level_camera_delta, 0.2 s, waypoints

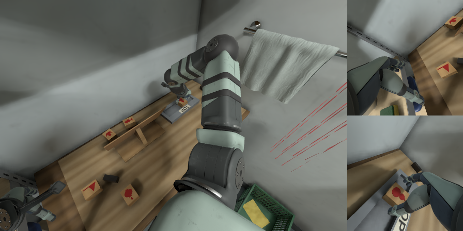R 50 547 608, -13 98 13, 68 0 73, 72, tips 13 -3 104, 20 82 105, 5 81 105, -8 34 55. L -337 410 55, 1 100 0, 86 -1 -52, 81, tips 13 10 103, 18 -89 104, 3 -89 105, -11 -90 102. Base. Head -59 49. Camera 1467, 0 75 66, 100 0 0

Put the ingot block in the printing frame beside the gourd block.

R483465488498491498501t500499500i500500500m500500500r500500500 L500500500 B500500500 E501500
